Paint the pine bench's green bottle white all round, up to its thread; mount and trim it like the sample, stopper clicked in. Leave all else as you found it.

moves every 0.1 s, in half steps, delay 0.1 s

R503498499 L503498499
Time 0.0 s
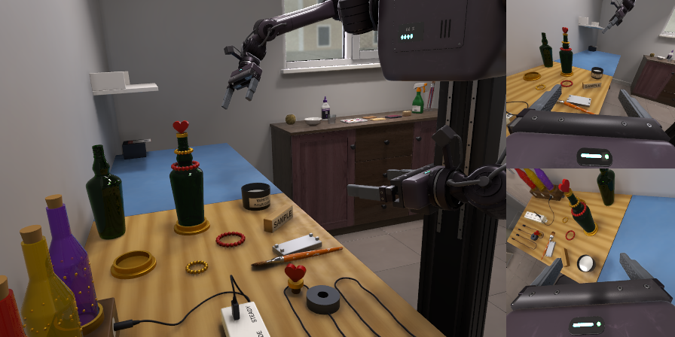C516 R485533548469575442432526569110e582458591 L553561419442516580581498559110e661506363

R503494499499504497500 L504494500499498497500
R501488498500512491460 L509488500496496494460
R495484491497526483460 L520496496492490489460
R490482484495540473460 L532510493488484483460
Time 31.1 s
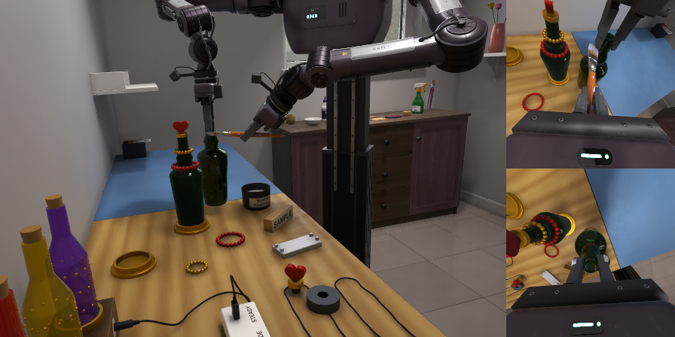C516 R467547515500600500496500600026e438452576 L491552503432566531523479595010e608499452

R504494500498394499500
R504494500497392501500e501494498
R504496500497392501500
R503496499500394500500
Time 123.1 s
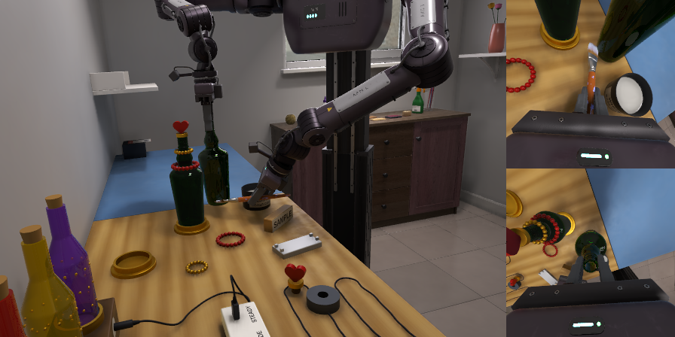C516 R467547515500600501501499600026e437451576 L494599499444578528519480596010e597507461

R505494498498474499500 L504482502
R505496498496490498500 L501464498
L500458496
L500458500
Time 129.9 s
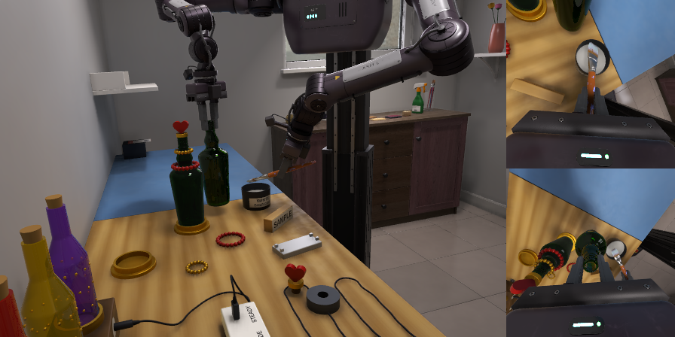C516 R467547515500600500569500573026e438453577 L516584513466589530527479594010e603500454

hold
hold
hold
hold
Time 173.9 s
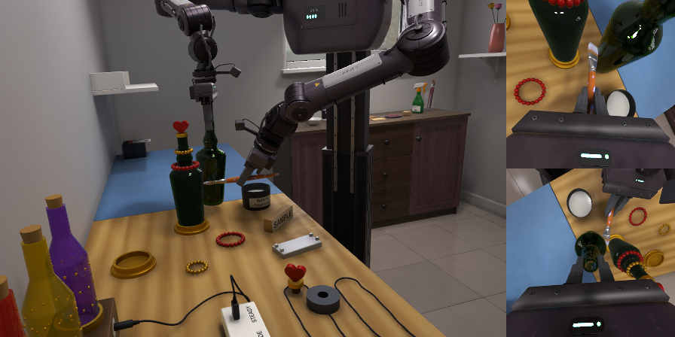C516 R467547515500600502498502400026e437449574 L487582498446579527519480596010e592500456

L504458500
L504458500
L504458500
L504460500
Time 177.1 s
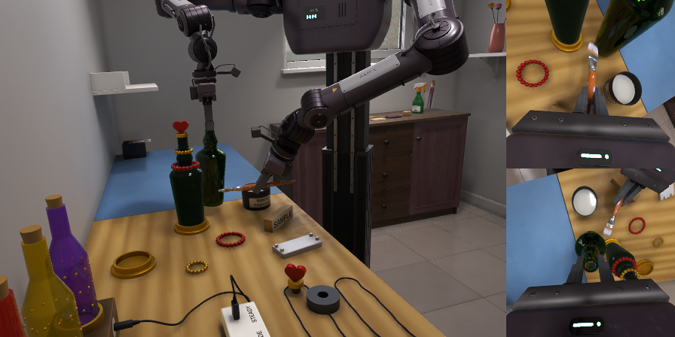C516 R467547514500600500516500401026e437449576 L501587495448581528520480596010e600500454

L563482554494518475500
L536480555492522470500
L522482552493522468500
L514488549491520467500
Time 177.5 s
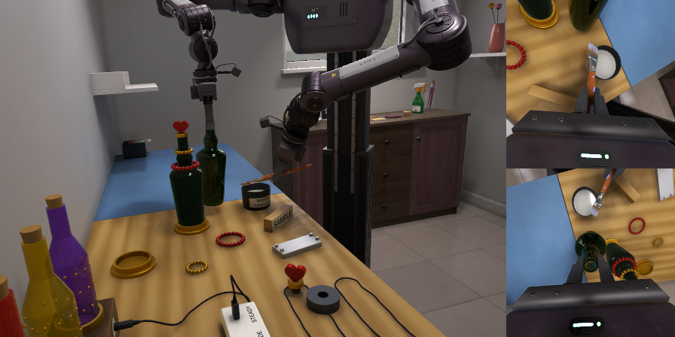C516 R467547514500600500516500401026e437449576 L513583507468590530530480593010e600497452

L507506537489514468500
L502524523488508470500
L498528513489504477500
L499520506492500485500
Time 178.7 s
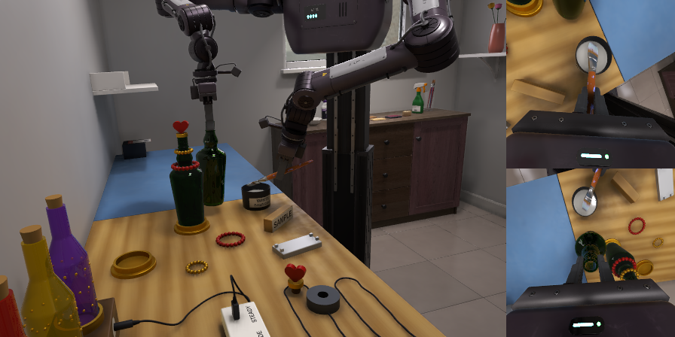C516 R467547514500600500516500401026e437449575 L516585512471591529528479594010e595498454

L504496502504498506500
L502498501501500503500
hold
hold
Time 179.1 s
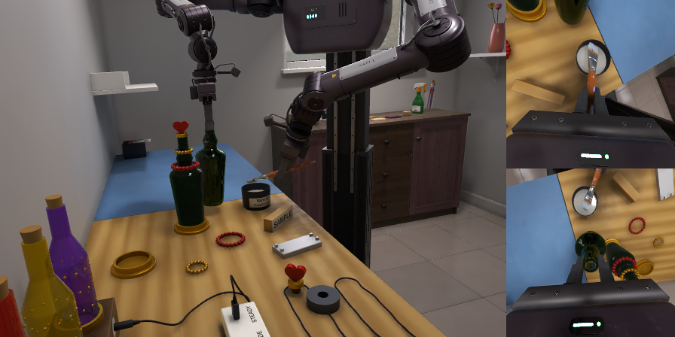C516 R467547515500600500516500401026e437449576 L516584512467589530527479594010e600498453

L499498488500496504500
L491496472502494510500
L476490449505490518500
L462482431505484522500
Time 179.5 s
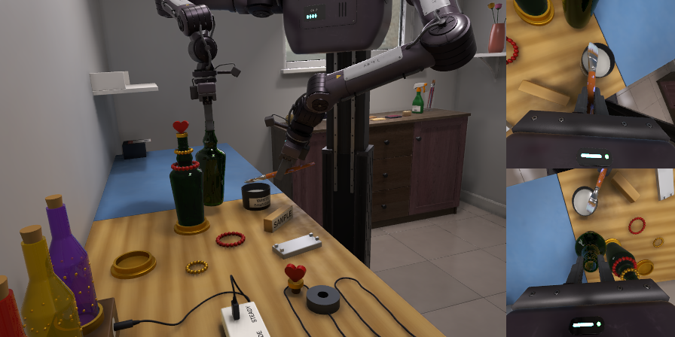C516 R467547515500600500516500401026e437449575 L514583508461587529525479594010e602498452

L447466435504486520500
L435448451502492514500
L427436472500496509500
L425434484499498506500
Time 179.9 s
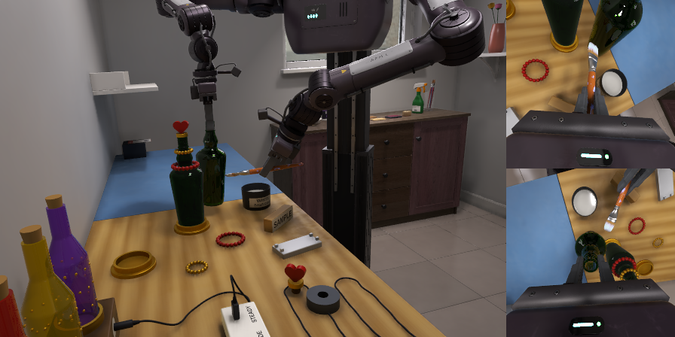C516 R467547514500600500516500401026e437449576 L501575495448581528520480596010e605495450

L435442493
L450452498501500503500
L474474508
R506496501499504502500 L494496517
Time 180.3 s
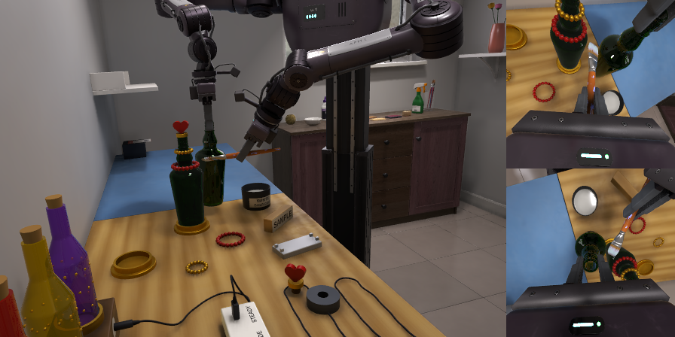C516 R467547515501600500516500401026e437449576 L487563494446579528520480596010e595492449

R506496501499526502500 L503502517
R504496502500554500500 L506502512
R502494501500580500500 L509502509
R501494498497598501500 L511502505
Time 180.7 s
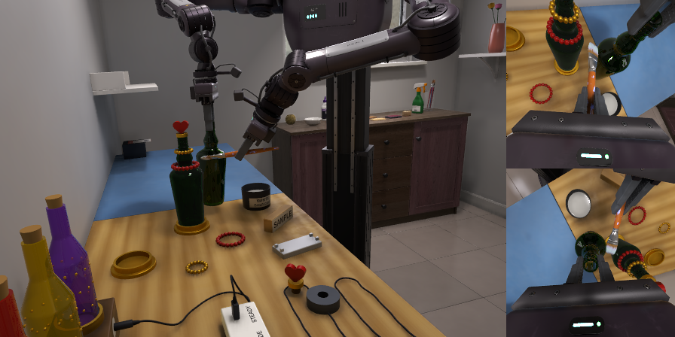C516 R467547515500600501487501401026e437450575 L487564496445579527520480596010e594492450

R503496499497604501500e501498503 L511502505
R503496499497606501500 L513500506
R503494499499606502500 L513500506
R503494499499608502500 L513500506
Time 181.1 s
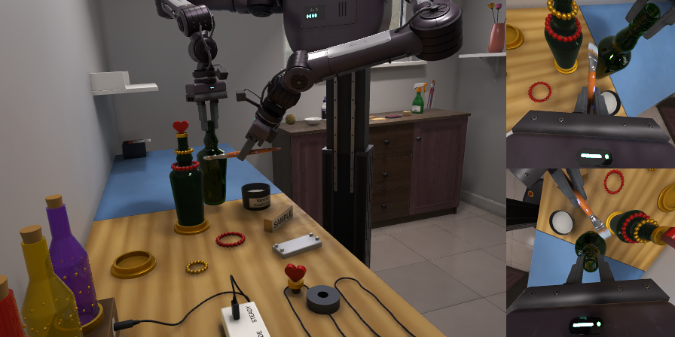C516 R467547515501600501421501439026e437450576 L489564497445579528519480596010e595492450

R503494499497608501500 L512500503
R501496498497606501500e502500501 L513500502
R503496499499606502500 L512498503
R503494499499606502500 L511496501
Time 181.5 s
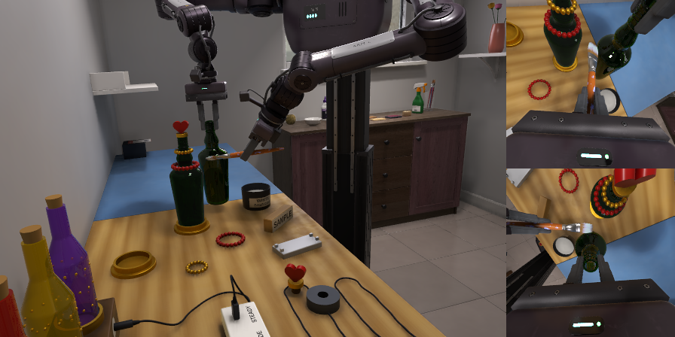C516 R467547515501600501401501516026e437451576 L491565497445579527519480596010e597493449

R503494499497606501500 L512498499
R503494499497608501500 L512498499
R503494499499608502500e502498496 L511498501
R503496499499606502500 L509498500
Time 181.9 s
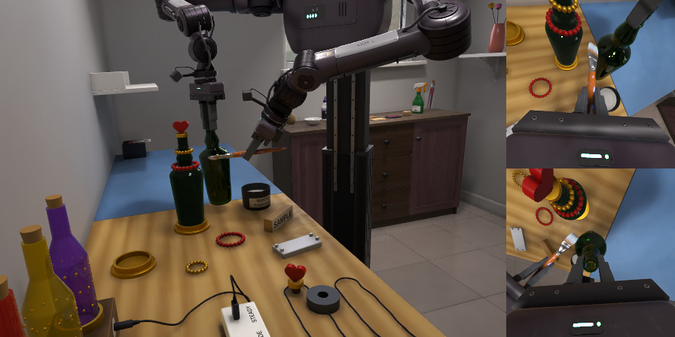C516 R467547515501600501444500583026e438452576 L493564497445579527519480596010e599492449

R503496499497606501500 L507498499
R504494500497608501500 L507496499
R503494499497606501500e499498497 L507496499
R503494499498606499500 L505498498
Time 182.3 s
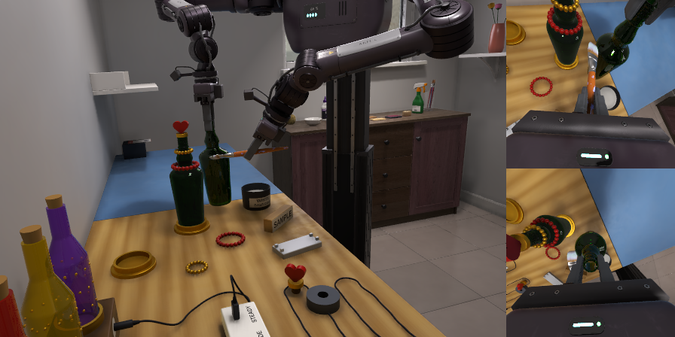C516 R467547515500600501521499598026e437452576 L493564496445579527519480596010e600492449

R503494499498606499500 L504498497
R503494499497608501500
R504496500497608501500
R504496500498606499500e499498497 L504498502
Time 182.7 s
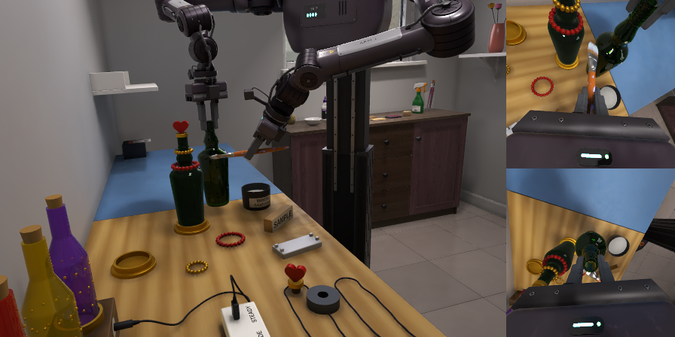C516 R467547515500600501585500552026e437453576 L493563495445579527519480596010e600491448

R504494500498606499500
R503494499497606501500 L501498503
R504496500497606501500
R503496499498604499500 L502500505
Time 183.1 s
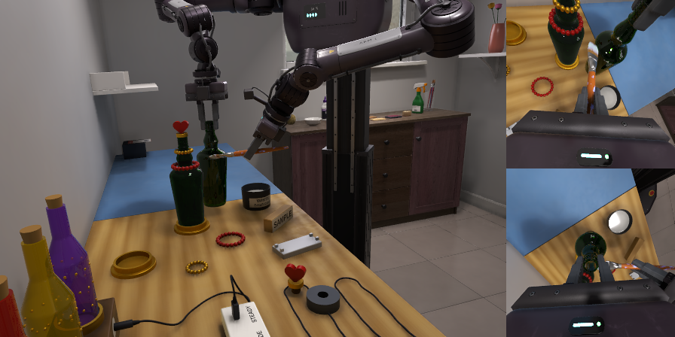C516 R467547515500600501597501474026e437453576 L493563495445579528520480596010e600491448

R502494501498590499500
R504494502497564501500e500496500 L504500506
R504494500497510501500 L502494505
R504494500498458499500 L503490504
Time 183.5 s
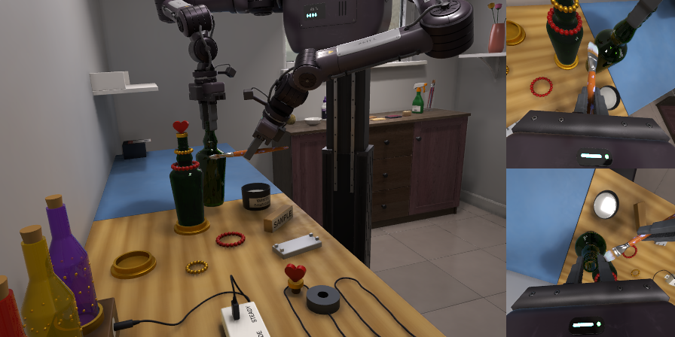C516 R467547515500600501568501427026e438453576 L493563496446579528520480596010e599492448

R504496500498422499500 L502490501
R504496500498402499500
R503496499500394500500
R503496499499392502500e497494492 L504500502
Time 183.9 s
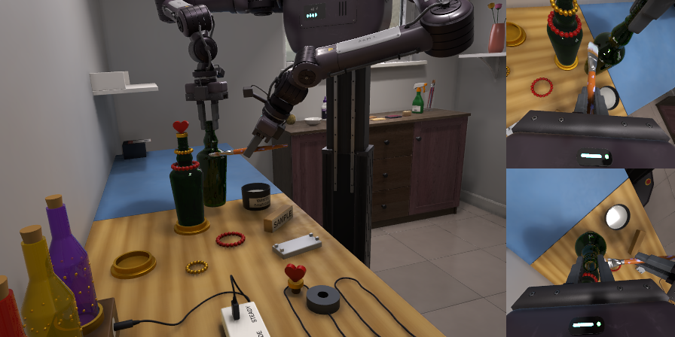C516 R467547515500600501598500479026e438453577 L493562496445579528520480596010e599491448

R504494500497394501500 L506500501
R504494500498394499500 L505500503
R504494500498394499500
R504494502498394499500e500496496 L502500505
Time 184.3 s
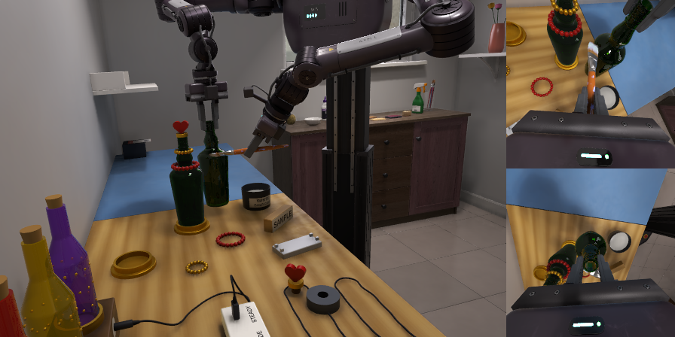C516 R467547515500600501582500557026e437453576 L493562496446579528520480596010e600491448

R504496502497394501500 L502502505
R503496499497392501500 L502502505
R504494500498392499500 L502502505
R504494500498394499500e501494494 L499502506
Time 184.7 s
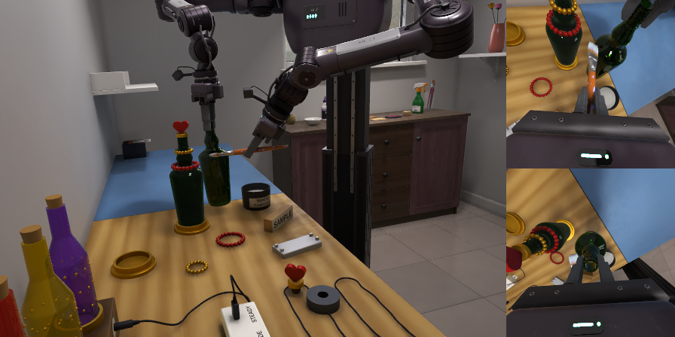C516 R467547515500600501515499599026e437452576 L493563497445579528520480596010e599492448

R504496500498394499500 L499500506
R503494499497392501500 L497500505
R503494499497394501500 L497500505
R504496500500394500500 L497502505
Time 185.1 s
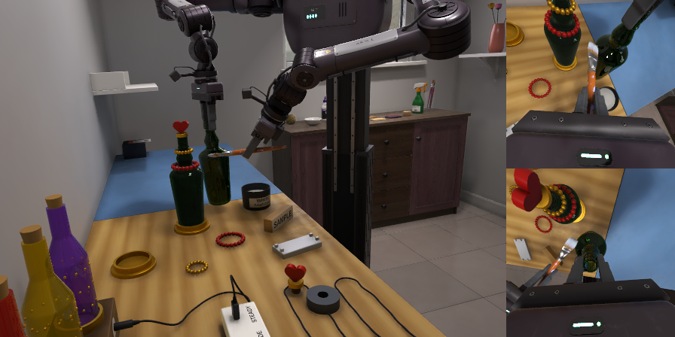C516 R467547515499600500439499579026e437451576 L492563497445579528520480596010e598492449

R504496500500394500500e500494496 L496502505
R504494500498394499500 L496500505
R504494500498392499500 L496498503
R504496500498392499500 L496500503
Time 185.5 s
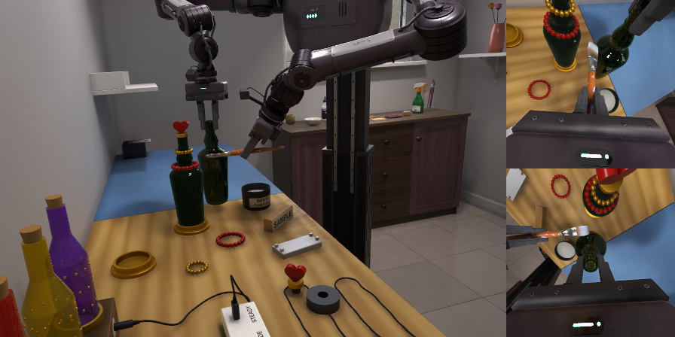C516 R467547515500600501401499511026e437451575 L491563498445579528520480596010e597492449

R503496499498394499500e501494498 L495500502
R502494501500394500500 L496498500
R503494499500394500500 L496498500
R504496500498394499500 L496498498
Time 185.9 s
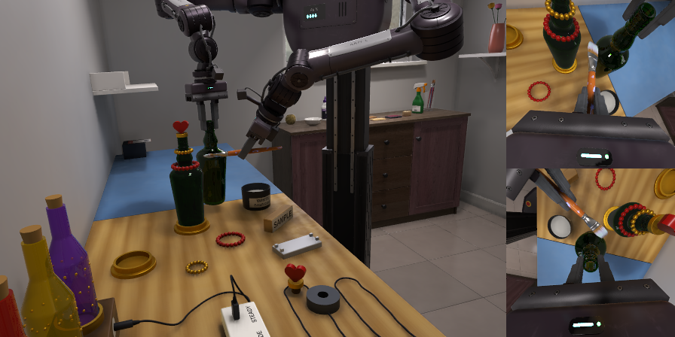C516 R467547515500600501424500435026e437450575 L489563498446579528520480596010e595492450

R504494500498394499500e502494496 L498498499
R504494500500396500500 L498498499
R503494499499410502500 L498498499
R503496499497432501500 L501498498
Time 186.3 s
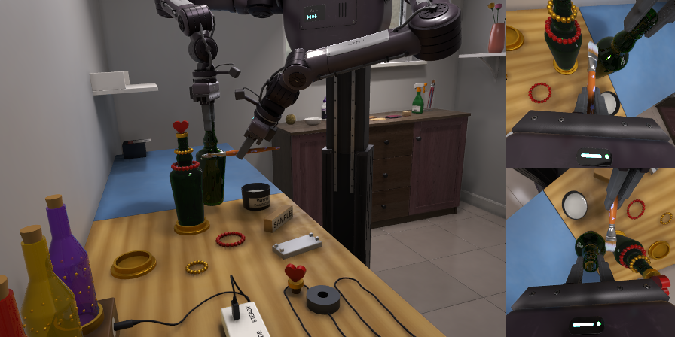C516 R467547515500600501492501400026e437449575 L488563497445579528520480596010e594492450

R503496499498462499500 L502498501
hold
R504494502
hold
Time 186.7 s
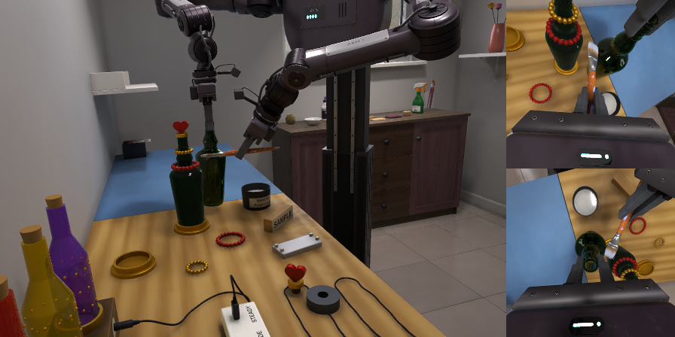C516 R467547515500600501516501401026e437450575 L487563497446579528520480596010e594492450

R504494500497504501500 L505498503
R503494499499526502500 L509496504
R503496499499554502500 L514494509
R503496499497580501500e501498498 L512496508
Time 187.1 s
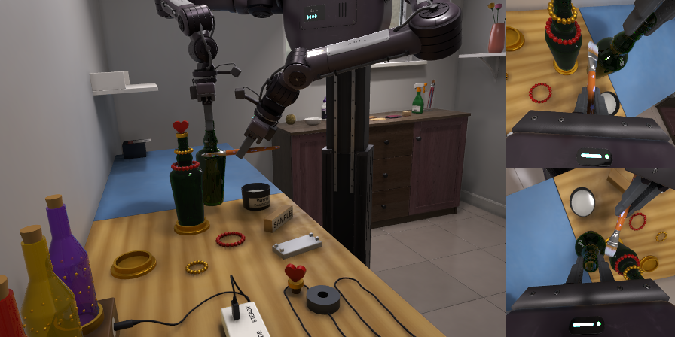C516 R467547515500600501502501400026e437450575 L488563497445579528520480596010e594492449

R502496501497598501500 L510500507
R502494501497604501500 L508502506
R502494501499606502500 L509502504
R502496501499606502500 L510500502
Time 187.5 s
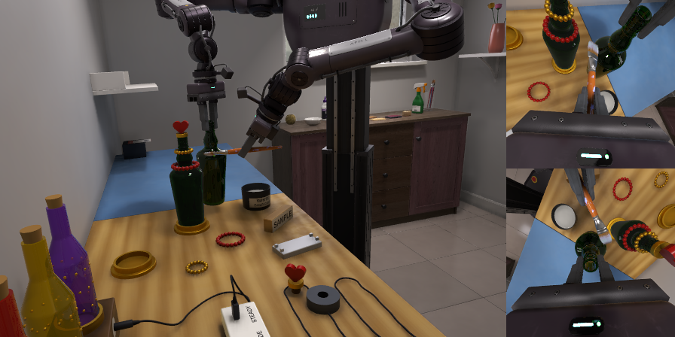C516 R467547515500600500427500432026e437450576 L490563499445579528520480596010e595492449

R503496499499606502500e500500496 L510500502
R504494500500606500500 L508500502
R504494502498606499500 L508500502
R503496504499608502500e502500501 L511500501
